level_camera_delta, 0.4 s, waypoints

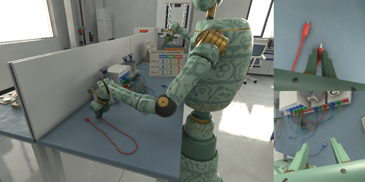R 231 186 1425, -51 75 -42, 1 49 87, 50. L -205 469 734, -31 91 26, 64 0 77, 11. Base. Camera 499, 0 40 92, 100 -1 0

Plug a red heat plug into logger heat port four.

R500500500499500500500 L520460540500501500489 B500501500
